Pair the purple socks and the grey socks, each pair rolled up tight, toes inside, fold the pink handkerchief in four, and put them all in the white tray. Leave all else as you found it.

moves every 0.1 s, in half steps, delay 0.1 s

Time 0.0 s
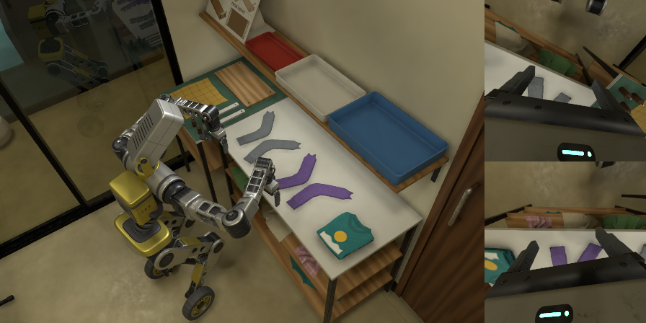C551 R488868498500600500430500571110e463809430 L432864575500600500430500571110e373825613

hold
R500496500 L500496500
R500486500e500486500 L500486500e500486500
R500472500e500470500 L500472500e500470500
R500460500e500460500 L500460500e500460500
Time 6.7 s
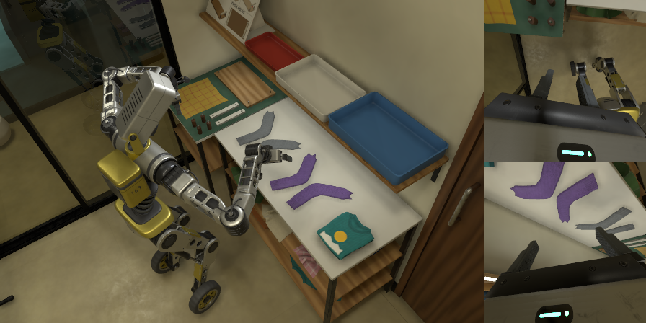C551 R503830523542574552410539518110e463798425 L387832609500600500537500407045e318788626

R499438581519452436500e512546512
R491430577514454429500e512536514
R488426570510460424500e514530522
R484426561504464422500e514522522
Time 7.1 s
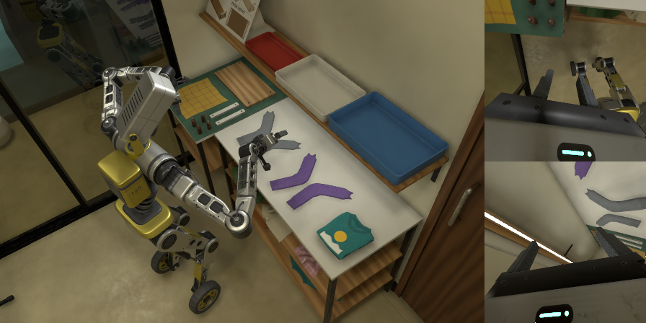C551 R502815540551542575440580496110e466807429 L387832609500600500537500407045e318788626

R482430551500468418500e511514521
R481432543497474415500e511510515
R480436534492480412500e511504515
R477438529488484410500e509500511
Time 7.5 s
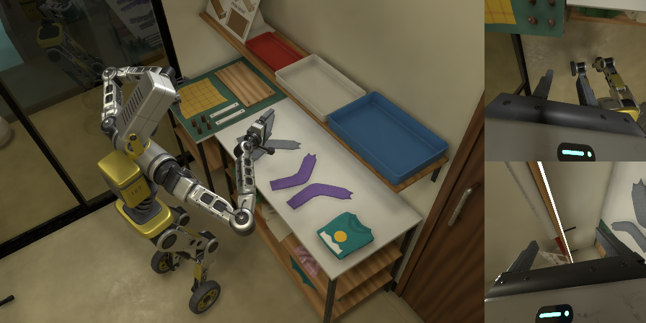C551 R498800550551511585503599486110e469810433 L387832609500600500537500407045e318788626

R474442526488488408500e509498516
R469448524488492408500e509496511
R461454521485494407500e507496512
R454458519486496404500e507494506
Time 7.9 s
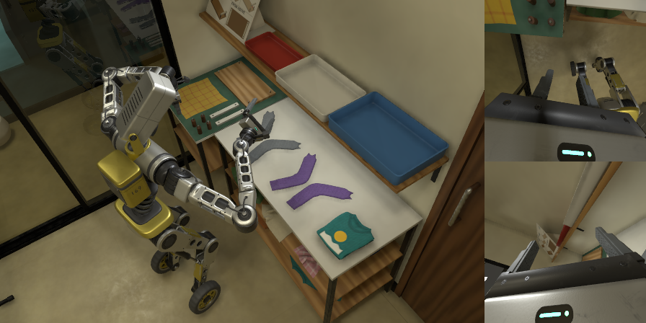C551 R490788555543486589568570478110e471809435 L387832609500600500537500407045e318788626

R448466520485496402500e506492510
R441472520485498402500e508490508
R436480518487498401500e506492508
R433488517489498401500e506490508
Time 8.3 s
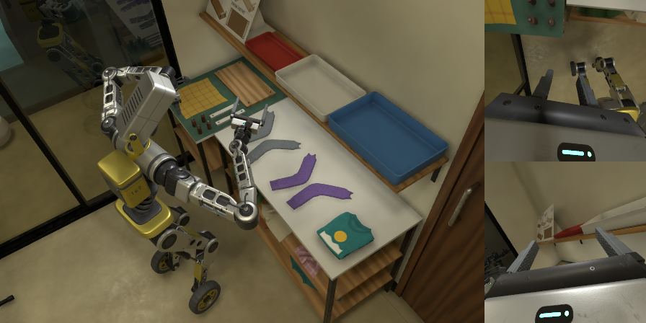C551 R477782560523470593597501476110e472807437 L387832609500600500537500407045e318788626

R433498515490500402500e506488508
R432506513490502402500e506488508
R436514512492502404500e505490507
R439520510495500405500e505488507
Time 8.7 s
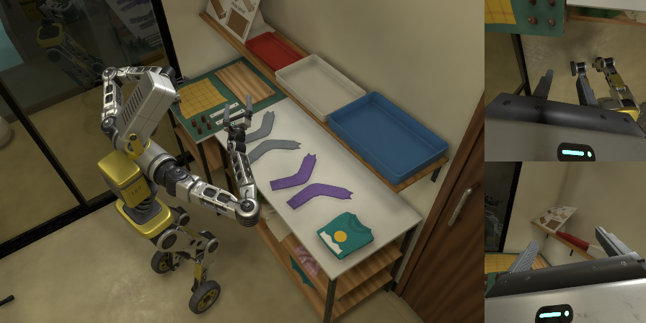C551 R463783563500468595570432477110e473805439 L387832609500600500537500407045e318788626

R443528509496500406500e505486507
R447532507496500408500e504486505
R452536505498500412500e504486505
R460540504500500416500e504488505
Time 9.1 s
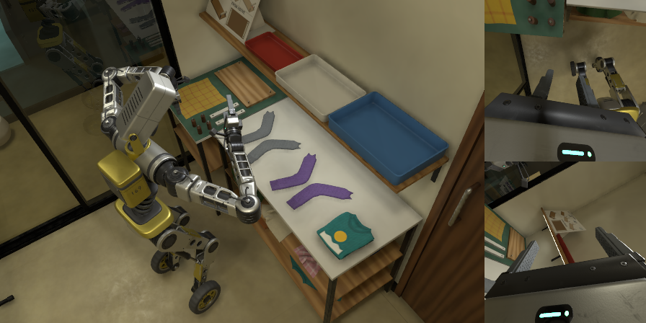C551 R451790564481478596508403479110e474801440 L387832609500600500537500407045e318788626

R466542501500500418500e503490503
R472544501499500420500e502486504 Le499498498
R477542501501500424500e501486502
R483540501503498429500e502486504
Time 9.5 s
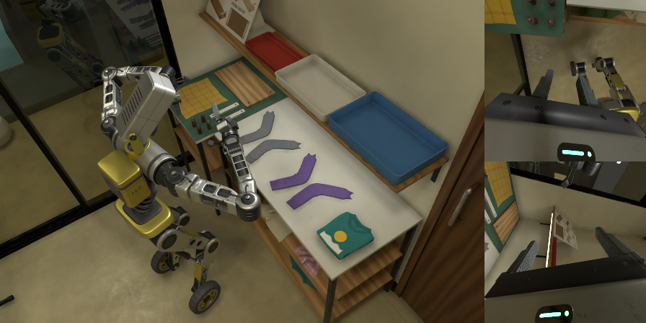C551 R445800564472492596450416479110e474799441 L387832609500600500537500407045e318788626

R488538498503498434500e501488502
R495536498502498436500
R497534497502498443500
R499530498502498447500
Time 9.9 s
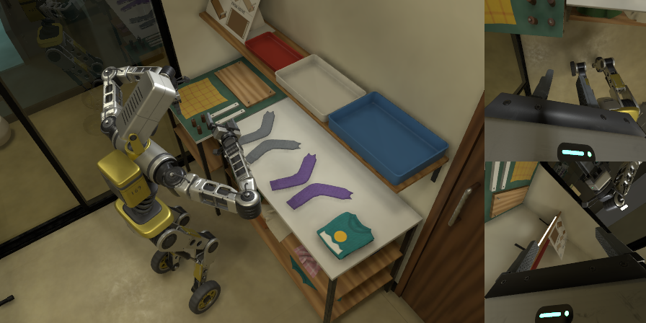C551 R443808564470505595417450476110e475796441 L387832609500600500537500407045e318787626

R501526497502498452500
R502522499502498458500
R504520498502498462500
R504518498501498467500
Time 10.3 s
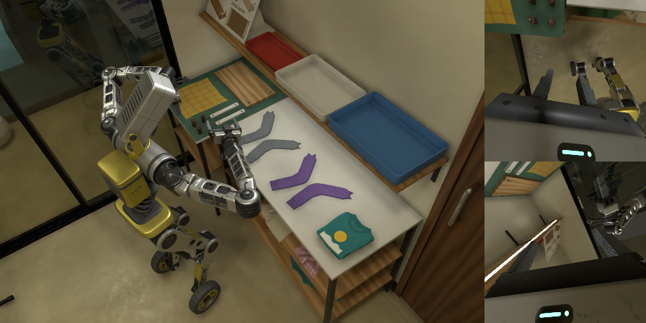C551 R444813563471513595405482474110e474794441 L387832609500600500537500407045e318787626

R504512498502498473500
R504510498502498480500
R502508499500500485500
R502506499501500491500
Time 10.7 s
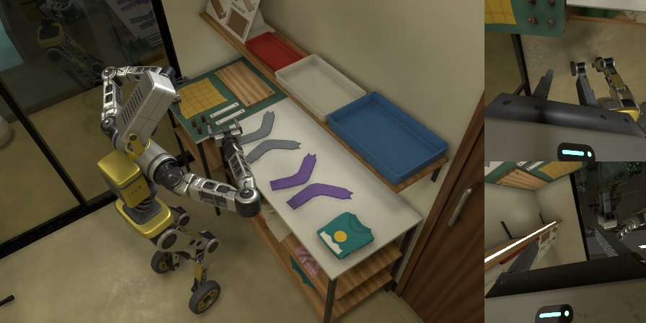C551 R445815563473517595404498473110e474794441 L387832609500600500537500407045e318787626

hold
hold
hold
B501500497
B505500487
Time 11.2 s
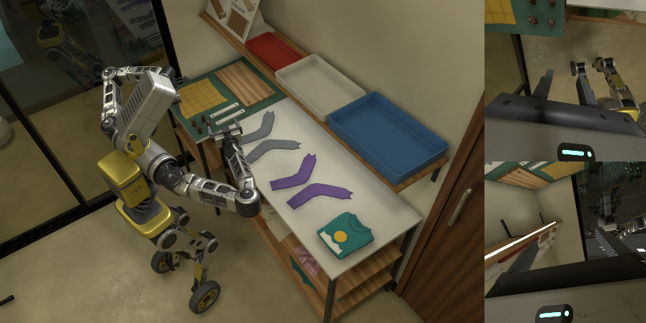C551 R445816563473517595404500473110e474794441 L387832609500600500537500407045e318787626

B511500474
B517499461
B521499450
R502500499 L504500498 B525499440
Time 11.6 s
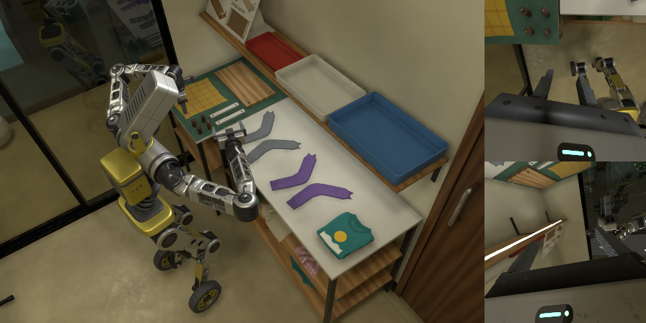C551 R454816558482517597402500482110e471794433 L401832610500600500528500404045e337787634

B528498433
R502500499 B530498429
B530498427
B529498428
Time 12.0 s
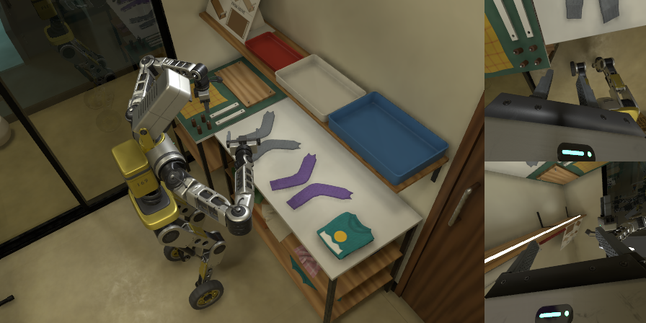C551 R473816545503517599400500503110e463794419 L432832607500600500507500400045e376787644

B528498432
B526499438
B522499446
B518499457
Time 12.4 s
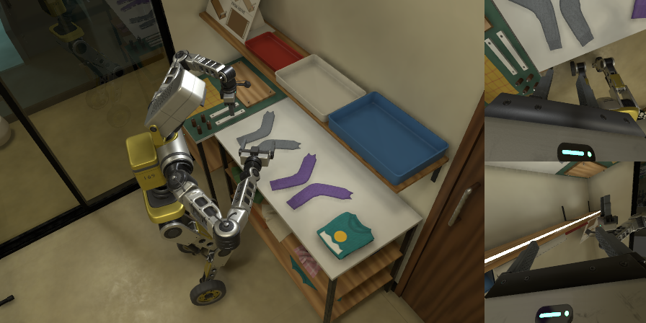C551 R488816529523517596403500523110e453794408 L461832598500600500487500401045e412787646

B513499469
L498500501 B507500482
R499500503
L496500502
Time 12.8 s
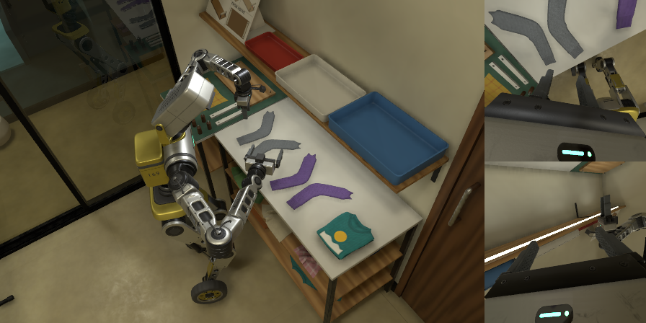C551 R494816522530517594405500531110e450794404 L472832592500600500479500402045e423787645

hold
hold
L498510512501500497500
L494522528504500494500
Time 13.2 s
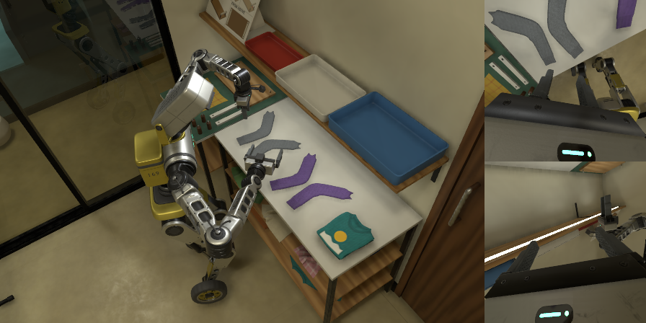C551 R493816522530517594405500531110e450794404 L471832593500600500479500402045e421788646

L488540550506500489500
L484554565509500485500
L481560575510500483500
L484562580511500480500
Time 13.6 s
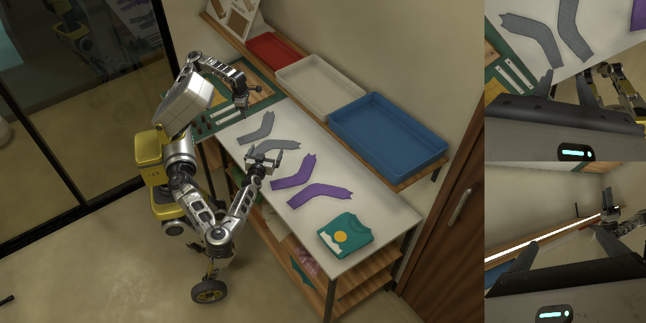C551 R493816522530517594405500531110e450794404 L468842605509599506480508402045e407794651

L484564580512500482500
L482564581512500482500
L482564581511500480500
L484562580510500483500
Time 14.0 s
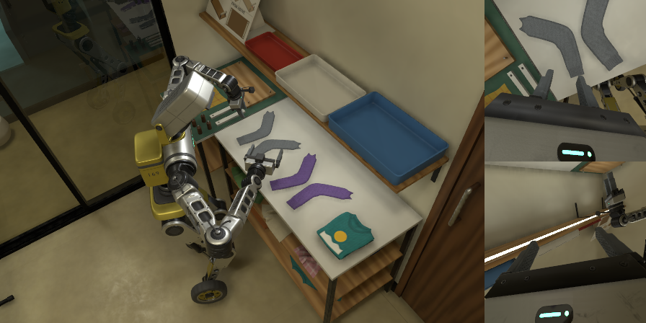C551 R493816522530517594405500531110e450794405 L464856623524596514481519404045e387800653

L497556577512500486500
L515552572514498492500
L541542563516496502500
L565534557518496512500
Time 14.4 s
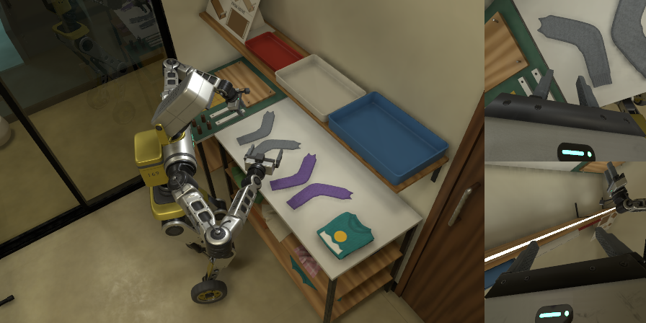C551 R493816522530517594405500531110e450794404 L465869640531592524484529406045e385802652

L580528551520496516500e614500502
L585524549520494518500
L583520548518494518500
L576520542516494517500
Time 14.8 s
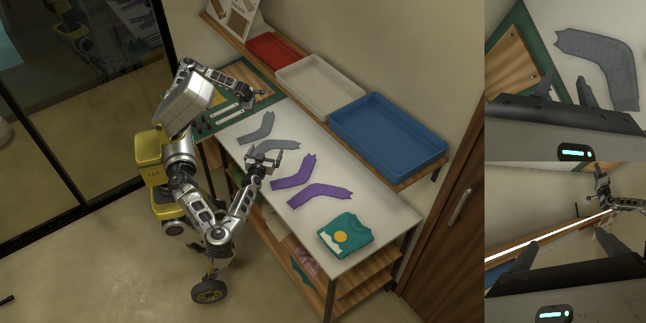C551 R493816522530517594405500531110e450794404 L483875652518591538483541410045e410803650

L559514532514496512500
L538508519509498507500
L518502508
L507500501
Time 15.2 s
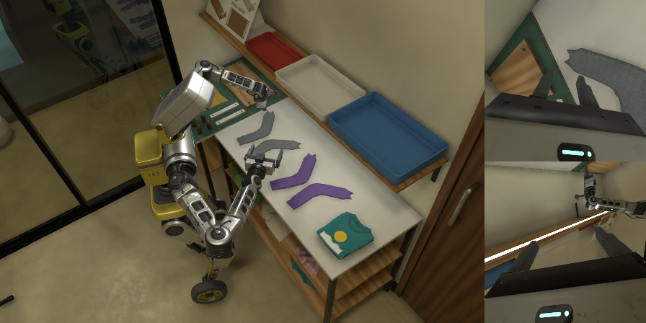C551 R493816522530517594405500531110e450794404 L494878658510588546481547414045e423804646

hold
hold
L501508502494500500500
L500518504484500504500
